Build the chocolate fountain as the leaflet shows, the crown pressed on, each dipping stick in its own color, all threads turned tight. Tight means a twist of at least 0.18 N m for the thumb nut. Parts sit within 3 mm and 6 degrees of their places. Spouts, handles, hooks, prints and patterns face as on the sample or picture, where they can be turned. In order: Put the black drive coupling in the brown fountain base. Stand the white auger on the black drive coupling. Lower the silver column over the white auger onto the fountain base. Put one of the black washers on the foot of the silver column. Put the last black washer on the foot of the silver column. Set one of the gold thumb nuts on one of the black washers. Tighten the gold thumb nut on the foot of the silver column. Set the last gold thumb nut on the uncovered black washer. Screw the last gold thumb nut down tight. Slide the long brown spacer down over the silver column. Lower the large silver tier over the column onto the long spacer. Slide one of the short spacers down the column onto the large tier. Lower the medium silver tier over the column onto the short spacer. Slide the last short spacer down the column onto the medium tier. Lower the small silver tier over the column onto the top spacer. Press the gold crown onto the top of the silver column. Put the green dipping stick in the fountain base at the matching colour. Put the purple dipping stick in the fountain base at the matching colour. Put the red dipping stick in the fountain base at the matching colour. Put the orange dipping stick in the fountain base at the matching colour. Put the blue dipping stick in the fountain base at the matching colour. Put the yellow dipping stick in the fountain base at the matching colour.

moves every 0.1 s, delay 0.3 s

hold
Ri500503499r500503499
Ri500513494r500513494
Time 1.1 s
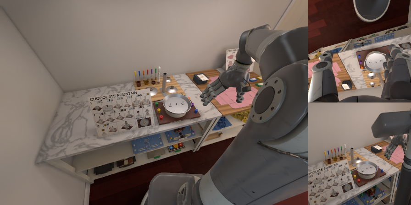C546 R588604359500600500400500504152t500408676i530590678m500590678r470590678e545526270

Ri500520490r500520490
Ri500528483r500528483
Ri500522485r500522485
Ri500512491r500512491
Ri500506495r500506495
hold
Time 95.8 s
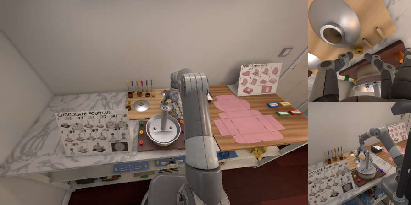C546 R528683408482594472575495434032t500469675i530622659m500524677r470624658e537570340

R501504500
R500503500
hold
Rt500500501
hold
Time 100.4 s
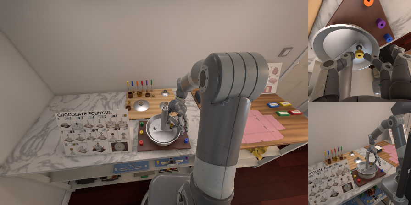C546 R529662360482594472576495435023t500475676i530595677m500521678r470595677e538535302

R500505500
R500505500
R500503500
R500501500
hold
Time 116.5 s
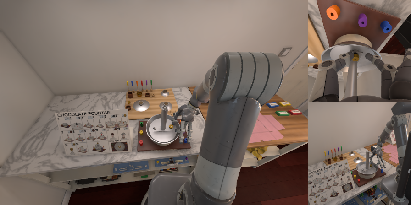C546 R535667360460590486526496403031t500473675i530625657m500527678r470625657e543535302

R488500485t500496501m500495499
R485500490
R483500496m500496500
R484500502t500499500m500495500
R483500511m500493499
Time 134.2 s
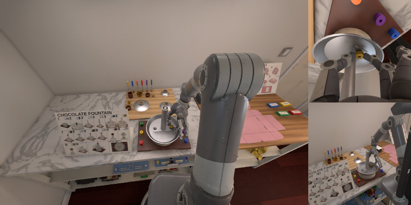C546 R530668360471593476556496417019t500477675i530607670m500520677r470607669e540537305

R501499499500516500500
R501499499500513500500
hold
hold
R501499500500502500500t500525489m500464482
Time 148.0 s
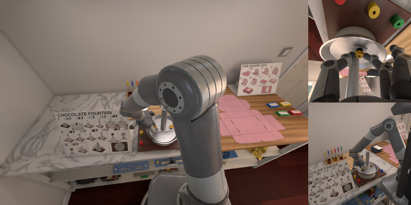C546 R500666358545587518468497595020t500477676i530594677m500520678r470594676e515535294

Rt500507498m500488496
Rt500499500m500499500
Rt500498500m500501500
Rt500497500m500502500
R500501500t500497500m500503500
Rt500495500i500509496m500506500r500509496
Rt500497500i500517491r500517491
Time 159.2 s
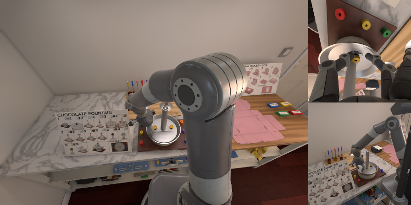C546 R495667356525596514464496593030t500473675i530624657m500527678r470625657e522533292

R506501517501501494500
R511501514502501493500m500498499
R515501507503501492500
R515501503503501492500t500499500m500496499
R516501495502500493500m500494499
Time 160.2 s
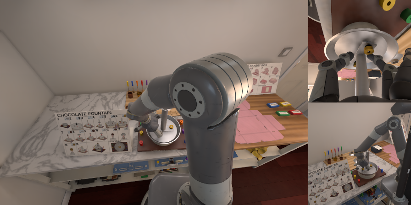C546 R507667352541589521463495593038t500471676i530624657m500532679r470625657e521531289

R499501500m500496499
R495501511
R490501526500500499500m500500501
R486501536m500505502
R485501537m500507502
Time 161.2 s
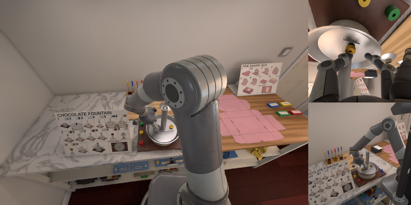C546 R502667365541589519463497593035t500467677i530624657m500526678r470625657e517536297

R485499498497500508500t500505498
R484499505497501507500t500506498
R484499512498501506500t500507498
R493499502499500504500t500509498
R505499484
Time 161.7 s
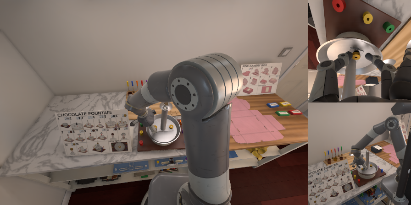C546 R496667360530594516464496593037t500467677i530624657m500527678r470625657e521533294

R512499469t500507498
R514499465t500501500
R510500483500500499500t500497501
R504501508501500497500
R506501517501501494500t500497501
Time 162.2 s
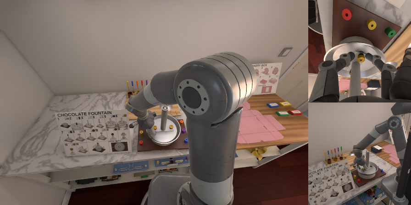C546 R496666352525596515464495593029t500474675i530624657m500527678r470625657e523531290

R512501514502501493500m500498500
R515501507503501492500
R516501503503501492500t500499500
R517502496502501493500m500494499
R516501487502500494500m500493499
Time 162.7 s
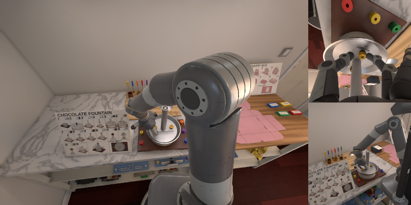C546 R500666355533593518463495593036t500471676i530624657m500531678r470625657e523531289

R508500498500500499500m500492498
R495499521497500506500m500491498
R489500523497500507500m500492498
R490500507m500499500
R491499494500499501500m500502500
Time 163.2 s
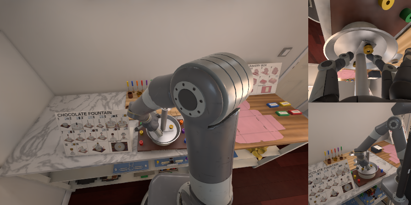C545 R506667355539590520463496593034t500470676i530624657m500528678r470625657e522532290

R491499494500497500500m500503501
R494501498500494500500
R498501499500490500500m500502500
R500500498500487500500m500501500
R500500499500485501500
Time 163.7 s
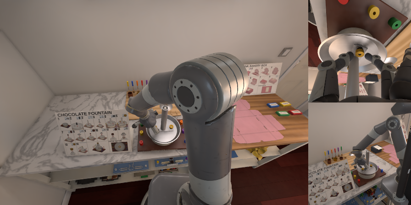C546 R501667358534592519461496592032t500470676i530624657m500526678r470625657e522532291

R500501499500484501500
R501501499500484500500
R501500499500486500500
R500500499500488500500
R500500500500491500500
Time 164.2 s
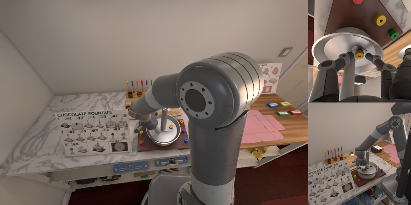C546 R500667357527593527437496578033t500470676i530624657m500527678r470625657e524531287

R500501500500494500500
R500501500500497500500
R500500500
hold
hold
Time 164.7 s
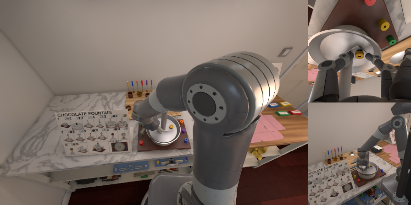C546 R500668357522592531424496565033t500470676i530624657m500527678r470625657e526529284

hold
Rt500505500m500495500
hold
Rm500495500
Rt500505500m500495500
Rt500505500m500495500
Rt500502499m500496498
Rt500514494i500496504m500477490r500497502
Rt500526488i500493506m500461479r500494505
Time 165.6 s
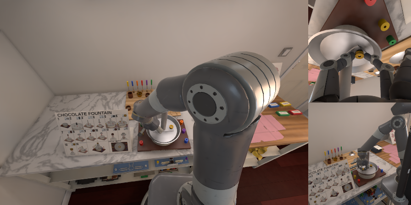C546 R500667357522592531424496565023t500476676i530624657m500522679r470625657e526529284

Rt500532484i500493506m500453472r500493506
Ri500492506r500492506
R499499500500502500500i500492506r500492506
R499499500500508500500i500492506r500492506
R499499500500513500500i500492505r500492505
R499499501500515500500i500492505r500492505
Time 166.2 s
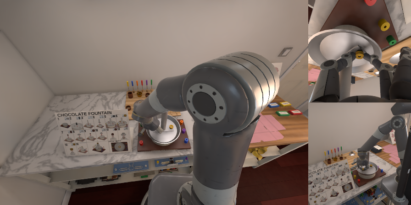C546 R500668357522592531424496565019t500478675i530616665m500520677r470616664e526529284

R499499501500516500500r500492505
R499499501500516500500i500493504r500492505
R499499501500516500500
R499499501500516500500
R499499501500516500500
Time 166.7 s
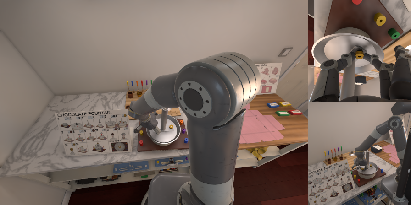C546 R500668357529593525443496582019t500478675i530605672m500520677r470604672e524531288

R499499501500516500500i500498501
R499499501500514500500e499504509
R499499500500508500500
hold
hold
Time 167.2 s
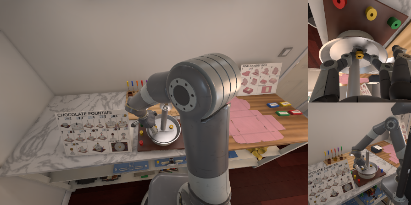C546 R500668358535593515470496595019t500477675i530599675m500520677r470599675e521533293

Rt500521491i500499500m500468485
Rt500505498i500499500m500492497
Rt500499500i500501500m500501500
R500499500t500498500m500502500
Rt500497500m500503500
Rt500497500m500503500
Rt500497500
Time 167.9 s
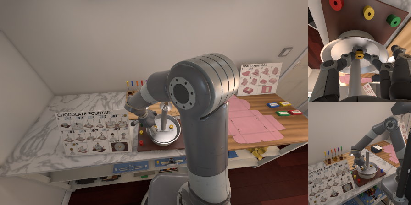C546 R500667358535593513474496597022t500476675i530598675m500521678r470599675e521534295

Ri500505497m500503500r500506497
Ri500512493r500514491
Rt500499500i500513492m500502500r500518488
Ri500512492r500515489
R500500500500497500500t500499500r500511491
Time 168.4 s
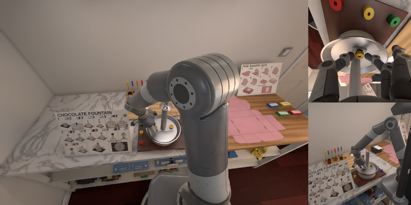C546 R500667358535593513475496597030t500472675i530600675m500525678r470601674e521534295

R500500500500494500500i500512490r500508493
R501500499501489500500
R501500498500485500500
R501499498500484500500i500505496
R501499499500483500500
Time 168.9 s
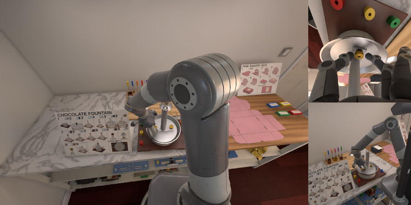C546 R500667358535593515470496595033t500471675i530617664m500527678r470621660e521534294

R501500499500482500500
R501500499500482500500
R501500499500483500500
R500500499500486500500
R500500499500490500500
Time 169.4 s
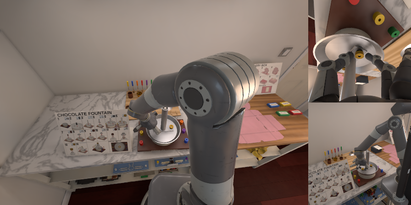C546 R500667357528592525442496581033t500471675i530624657m500527678r470624657e524531288

R500500500500494500500
hold
hold
Rt500504500m500496500
hold
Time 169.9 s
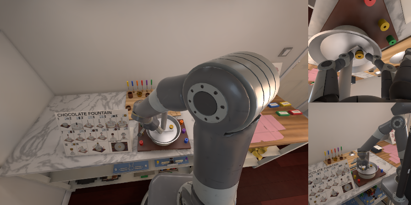C546 R500667357522592531424496565033t500471675i530625657m500527678r470624657e527529285

Rt500504500m500496500
Rt500504500m500496500
Rt500499500m500496500
Rt500501500m500498500
Rt500514495i500496503m500479492r500496503
Rt500527489i500493506m500463481r500493506
R501500500500502500500t500533484i500493506m500454472r500492506
R500499500500508500500i500492506m500455473r500492506
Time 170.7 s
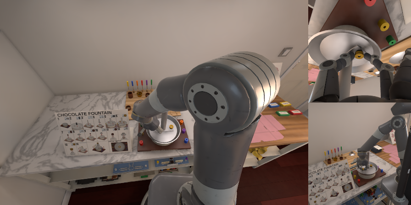C546 R500667357522592531424496565025t500474676i530625657m500522678r470624657e527529285

R500499501500513500500t500532485i500492506m500454473r500492506
R500499501500516500500i500492506r500492505
R500499501500517500500i500492505r500492505
R500499501500516500500i500492505r500492505
R502499502501516500500i500492505r500492505
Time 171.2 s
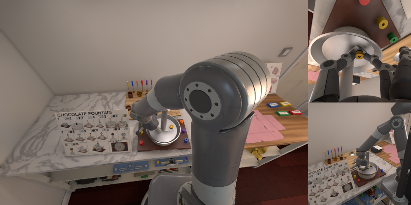C546 R500667357526592528433496574020t500476675i530613666m500520677r470612667e526530286

R502499502500517500500i500492504r500492505
R502499502500517500500i500494503r500492504
R501499501500516500500
R500499501500514500500i500496502
R500499501500508500500i500496502r500498501
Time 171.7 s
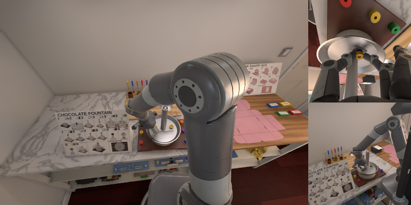C546 R500667357533593519460496591019t500478675i530601674m500519677r470600674e522532291

R501499500
hold
hold
Rt500521491i500499500m500468485
Rt500505499i500500499m500492498
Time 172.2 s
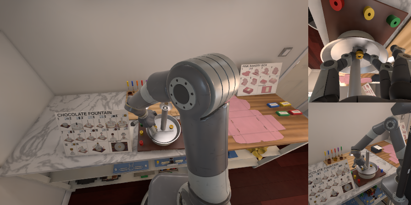C546 R500667358535593514474496596019t500477675i530596676m500519677r470595676e521534294

Rt500499500i500501500m500501500
Rt500498500m500502500
Rt500497499m500503499
Rt500497499m500503499
Rt500497500m500502500
Rt500498500i500506496m500503500r500507496
Ri500515491m500502501r500517491
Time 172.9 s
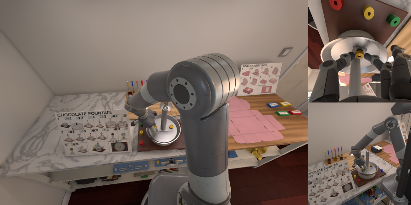C546 R500667358535593514474496597026t500474675i530597676m500523677r470595676e521534294

R500500500500497500500t500498501i500517490m500502501r500520489
R500500500500494500500i500518488m500502501r500518488
R500500499500490500500i500514489r500512491
R500500498500485500500i500510492r500509492
R501500498500483500500i500506495r500506495
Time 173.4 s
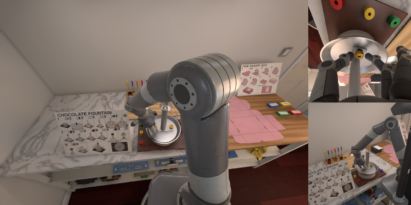C546 R500667358535593515471496596032t500471675i530611667m500526678r470613667e521534294

R501500499500482500500
R501500499500482500500i500501499r500504496
R501499499500483500500r500502498
R501499499500484500500r500502498
R501500499500486500500
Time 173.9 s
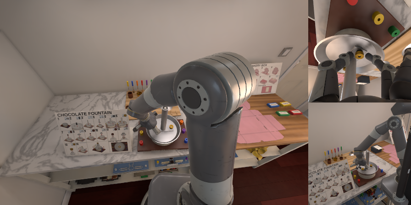C546 R500667357529592524444496583033t500470676i530624658m500527678r470623658e523531290

R500500499500490500500
R500500500500494500500
R500500500500497500500
hold
hold
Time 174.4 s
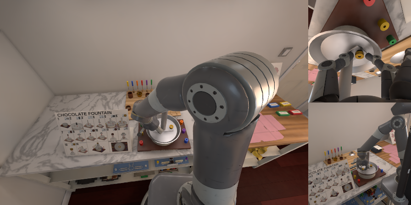C546 R500667357522592531425496566033t500470676i530624657m500527678r470623659e526529285

Rt500502500m500498500r500502498
Rt500505500m500495500
Rt500505500
Rt500505500m500495500
Rt500502500m500495500
Rt500502499m500497499
Rt500515494i500496503m500478491r500500499
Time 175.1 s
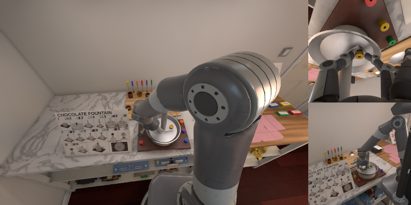C546 R500667357522592531424496565026t500474676i530624657m500524678r470622659e527529284

Rt500527488i500493506m500462480r500497503
Rt500533484i500492506m500454472r500494505
R500499501500505500500i500492506r500493505
R500499501500512500500i500492506m500454473r500492506
R500499501500515500500i500492505r500493505
R500499501501516500500i500492505r500493505
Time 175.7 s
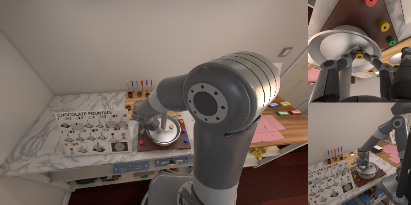C546 R500667357522592531424496565020t500477675i530617663m500520677r470617664e526529285

R500499501501517500500i500492505r500496503
R500499501500517500500i500492505r500498501
R500499502500517500500i500492505
R501499502500517500500i500491504r500501499
R503499502500517500500
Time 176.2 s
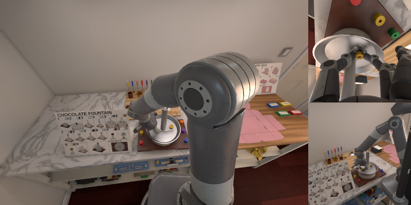C546 R500667357530592524445496584020t500477675i530605671m500520677r470607671e524531289

R504499502500516500500
R504499502500512500500
R505499501
hold
hold
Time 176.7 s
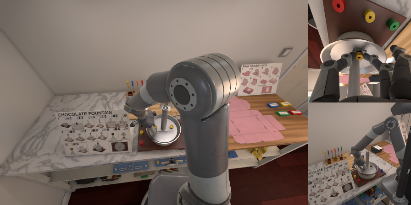C546 R499667357535593515472496596018t500478675i530595676m500519677r470603674e521533294

Rt500521491m500469485r500503498
Rt500505498m500492497r500501499
Rt500499500m500501500r500501500
Rt500498500m500502500
Rt500497500m500502500
R502500500500501500500t500495500i500504498m500505500r500504498
R499497500t500484500i500516491m500515500r500512492
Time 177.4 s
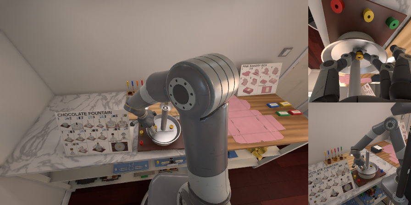C546 R499667357535593514474496596021t500477675i530595676m500521677r470600675e521534294

R497493499t500484500i500520489m500516500r500515489
R495488498500499500500i500516490r500511492
R493482497t500494500i500515490m500505500r500506495
R489475501r500505496
R485469507500499500500t500499501i500507494r500507494
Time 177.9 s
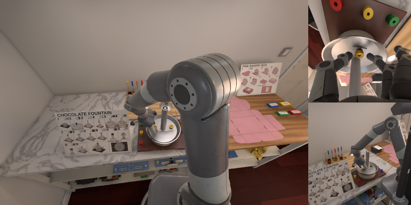C546 R499666357535593513475496597047t500464675i530608669m500534678r470611668e521533293

R480466519501496500500r500508493
R476467530501493500500i500503497
R473473538501490500500
R472478543502487501500i500505496
R473484545502485501500i500505496
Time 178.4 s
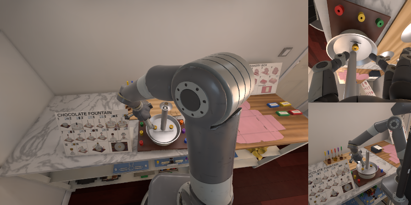C546 R492651361534593516471494596058t500458676i530620661m500539678r470621660e522531289

R474489547503483500500i500503497
R474495547505481500500i500501499
R474499547505480500500
R476502546506480499500i500503497
R477505546506480498500i500502498
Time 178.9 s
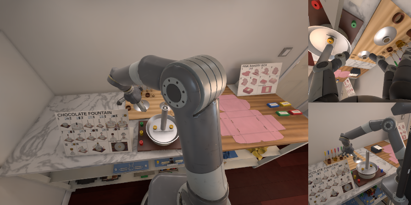C546 R477640385529592526448492585058t500458676i530624658m500539678r470624657e517537299

R477508546506480498500
R477510546507481497500i500503497
R477514546508482497500i500503497
R477517547508482496500
R477520547507483496500e490530528
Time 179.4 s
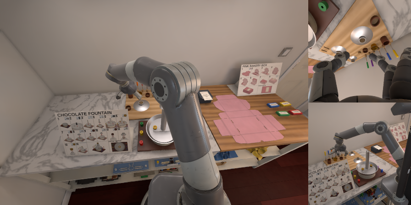C546 R463641411518588543420488559058t500458676i530622659m500539678r470625657e512546312

R477523546507484496500
R479527545507487496500
R480529541506490497500
R483528534504493498500
R487526526503495499500
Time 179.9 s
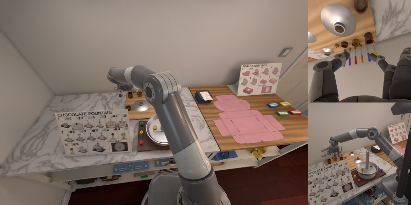C546 R450650437510581557405490530058t500458676i530622659m500539678r470625657e504563326

R492522518
R495518511502498500500
R498514506
R500511503
R500507501
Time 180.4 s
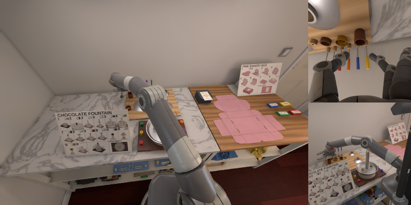C546 R442665454506578562402493518058t500458676i530622659m500539678r470625657e497584337

R500504500
R500502500
hold
hold
hold
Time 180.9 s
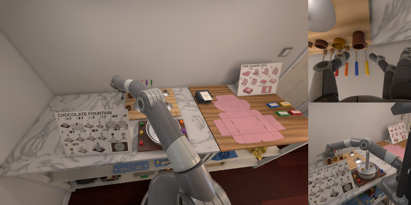C546 R441670456506577564402493517058t500458676i530622659m500539678r470625657e496588338

hold
R500504501
R501509502
R501515502
R501517503
R500515502
R500512501
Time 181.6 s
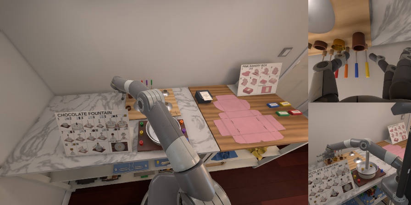C546 R441672457506577563402493517058t500458676i530622659m500539678r470625657e495589338

R500507501
R500505500
R500503500
R500502500
hold
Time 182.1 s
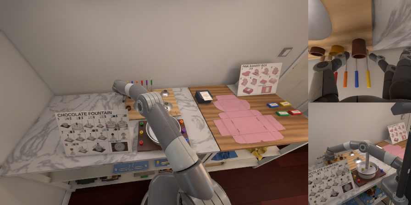C546 R442679458506577563402493517058t500458676i530622659m500539678r470625657e494594340

hold
hold
Rt500505500i500503498m500496500
hold
Rt500505500m500496501
Rt500505500m500496501
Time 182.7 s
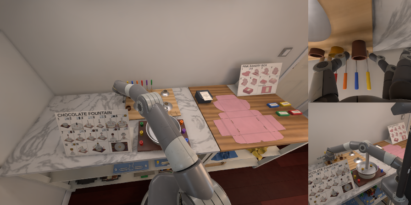C546 R441681458505577564402493517058t500458676i530622659m500539678r470625657e494595340

Rt500506500m500495500
Rt500506500m500494500
Rt500506500m500494500
Rt500503499m500496499
Rt500506498i500495504m500489497r500495504
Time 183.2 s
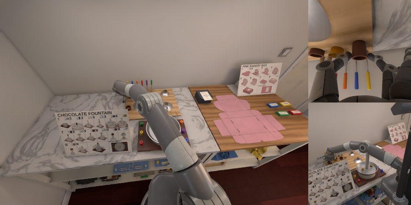C546 R441681458505577564402493517044t500465676i530624657m500533678r470625657e494595340

Rt500511496i500493506m500482494r500493506
R501497500t500512496i500492506m500481494r500492506
R501492500t500513496i500492506m500481494r500492506
R502486497t500512497i500492506r500492506
R504482492i500492505r500492505
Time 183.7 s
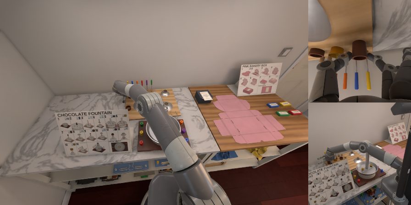C546 R442681458505577563402493517040t500467676i530620661m500531678r470620661e494595340

R509477484499501501500i500492505r500492505
R516473474499502501500i500492505r500492505
R521471465498505500500i500492505r500492505e517451481
R524471460497508500500i500492504r500492505e517453477
R525471458497510501500i500491504r500492504
